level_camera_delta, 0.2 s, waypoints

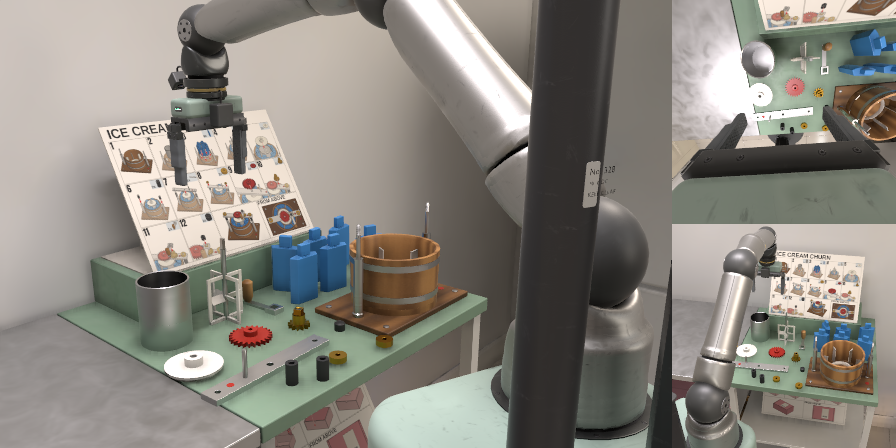R -206 209 1064, 0 100 0, 66 0 75, 110. Base. Camera 512, 0 27 96, 100 1 0

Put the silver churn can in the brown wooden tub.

R462534502500500500500
